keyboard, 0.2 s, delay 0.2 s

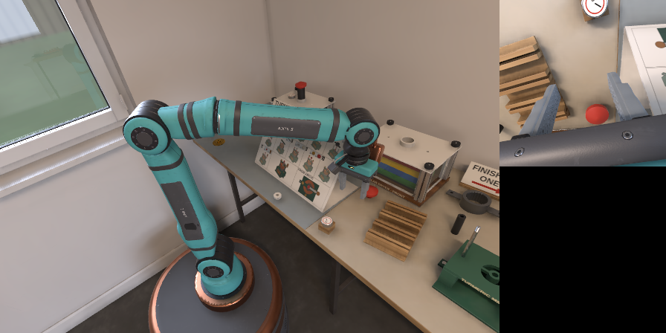R 228 618 629, 0 100 0, -69 0 72, 58. Base. Camera 754, -9 60 79, 99 15 0

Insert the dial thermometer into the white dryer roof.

> a22 f20 s8 e3
